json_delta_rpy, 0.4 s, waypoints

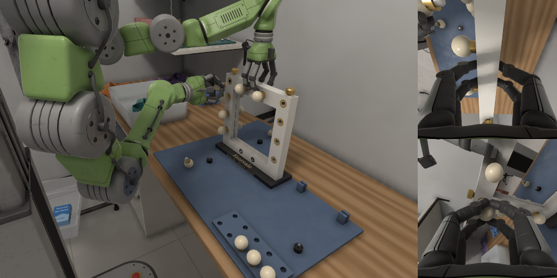R 535 103 1091, 95 27 -13, -3 -34 -94, 0, tips 22 -3 142, 18 10 145, -18 5 143, -18 -9 145. L 639 5 1106, 2 0 -100, 100 4 2, 26, tips 18 21 145, 18 -21 145, -18 -21 145, -18 21 145. Base. Camera 40 -646 1391, 46 74 -50, 86 -52 2

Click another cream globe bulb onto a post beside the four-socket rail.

{"right": {"position": {"x": 24.6, "y": 34.8, "z": -0.9}, "rotation": {"roll": -0.7, "pitch": 3.6, "yaw": -3.7}, "thumb": {"thumb_x": -4.0, "thumb_y": 11.2, "thumb_z": -7.0}, "index": {"index_x": 0.0, "index_y": -27.0, "index_z": -16.0}, "middle": {"middle_x": 0.0, "middle_y": -22.0, "middle_z": -13.0}, "ring": {"ring_x": 0.0, "ring_y": 28.4, "ring_z": -17.5}}, "left": {"position": {"x": -0.9, "y": 1.8, "z": -16.2}, "rotation": {"roll": 0.2, "pitch": 0.9, "yaw": 0.0}, "grip": 0.09, "thumb": {"thumb_x": -0.4, "thumb_y": -38.0, "thumb_z": -22.9}, "index": {"index_x": 0.0, "index_y": 51.8, "index_z": -37.6}, "middle": {"middle_x": 0.0, "middle_y": 50.8, "middle_z": -36.6}, "ring": {"ring_x": 0.0, "ring_y": -50.8, "ring_z": -36.7}}, "base": {"forward": 0.1, "left": 0.0, "turn_left": 0.0}}
